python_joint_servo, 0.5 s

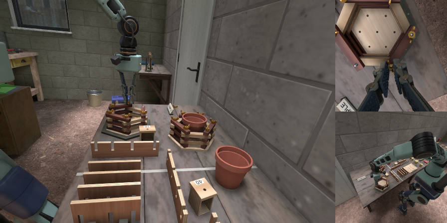R joints -84 61 -41 93 52 46 124, 328 444 99, 0 0 -100, -97 23 0, 11. Torso joints 364. Base. Camera 379 -252 334, 16 91 -38, 99 -14 8
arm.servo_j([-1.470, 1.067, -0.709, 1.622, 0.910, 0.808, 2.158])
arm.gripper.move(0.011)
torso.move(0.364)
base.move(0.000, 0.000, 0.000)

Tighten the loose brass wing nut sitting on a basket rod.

arm.servo_j([-1.417, 1.032, -0.629, 1.622, 0.821, 0.767, 1.727])
arm.gripper.move(0.039)
